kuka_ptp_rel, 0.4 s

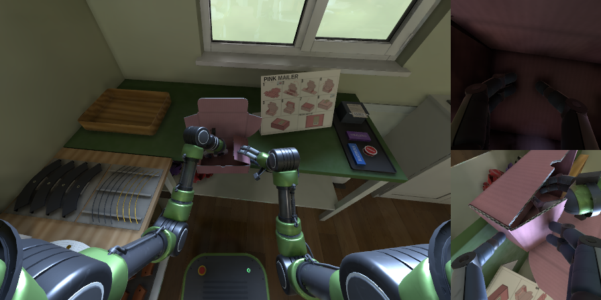R joints -6 1 129 1 -104 -52, 545 -96 80, 63 59 -50, 7 60 80, 68, tips 0 -42 145, 12 45 146, -12 41 147. L joints -15 17 106 29 -93 110, 597 51 22, 33 8 -94, 5 -100 -6, 30, tips 0 24 146, 12 -23 147, -12 -23 146. Torso joints 448. Base. Head 0 52. Camera 105 -1 687, 61 0 -79, 0 -100 0

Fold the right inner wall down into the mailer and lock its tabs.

R: PTP_REL {A1 -6.37, A2 4.01, A3 -3.96, A4 -15.17, A5 -2.24, A6 -6.83}
R: GRIP(56.0)
R: SET_thumb({thumb_x 0.0, thumb_y 5.6, thumb_z 0.0})
R: SET_index({index_x 0.0, index_y 2.1, index_z 0.1})
R: SET_middle({middle_x 0.0, middle_y -5.6, middle_z 0.0})
L: GRIP(29.6)
L: SET_middle({middle_x 0.0, middle_y 0.8, middle_z 1.1})
